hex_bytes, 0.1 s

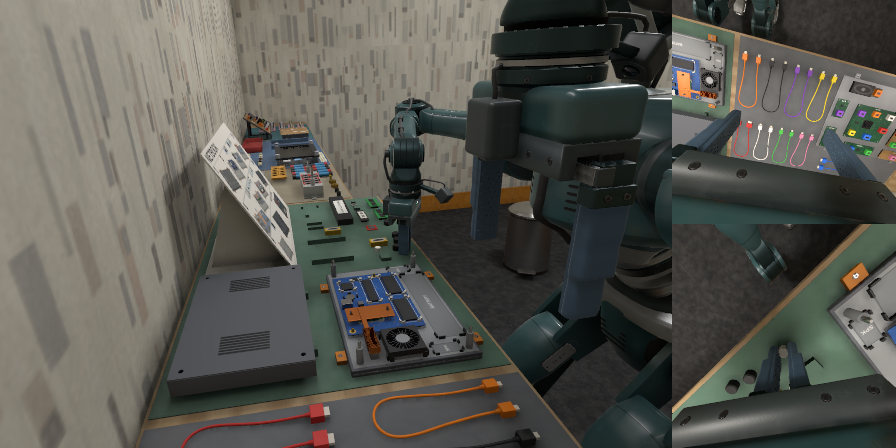R 131 390 820, -1 100 0, -36 0 -93, 11. L 132 141 275, 0 100 0, 15 0 -99, 110. Base. Camera 407, -2 37 93, 100 5 0

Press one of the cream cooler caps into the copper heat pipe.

7EE8847757FF8037CAFFF800800800800800800000800800800
